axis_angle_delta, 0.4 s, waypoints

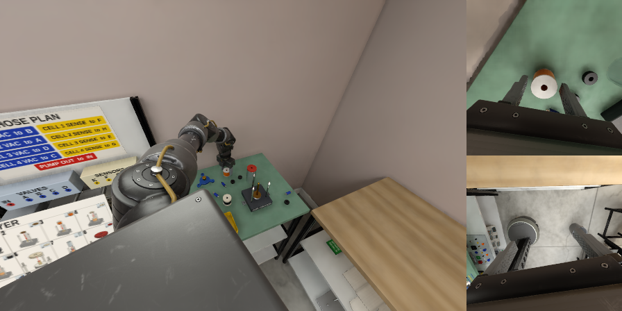R 421 -472 1320, 0 0 -100, 0 -100 0, 110. L 455 680 896, 5 2 -100, 30 -95 0, 62. Head 56 41. Camera 97 70 1635, 42 63 -65, 83 -56 0

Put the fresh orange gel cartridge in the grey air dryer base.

right position: 0.1 0.0 0.0
left position: 0.0 0.0 0.0; rotation: 0.95 0.19 -0.26 0.2; gripper: 3.4
